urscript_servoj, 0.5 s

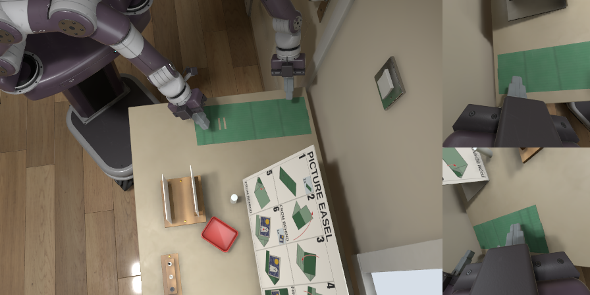R joints -45 31 34 90 65 -18 25, 459 124 68, 56 17 -81, -59 -61 -53, 0. L joints 33 55 -2 94 -110 -34 33, 560 378 78, 53 -28 -80, -73 -64 -26, 0. Torso joints 667. Base. Camera 800 -161 1140, -22 24 -95, 67 74 3
servoj([-0.7864, 0.5475, 0.5866, 1.5756, 1.1299, -0.3091, 0.4437]) # right
rq_move(255) # right
servoj([0.5801, 0.9675, -0.0368, 1.6371, -1.9191, -0.5893, 0.5684]) # left
rq_move(255) # left
set_torso([0.667])
set_base([0.000, 0.000, 0.0000])

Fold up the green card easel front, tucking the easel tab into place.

servoj([-0.8525, 0.6367, 0.6596, 1.4303, 1.0074, -0.4236, 0.5170]) # right
servoj([0.5883, 1.0980, -0.0716, 1.5211, -2.0593, -0.5786, 0.9800]) # left
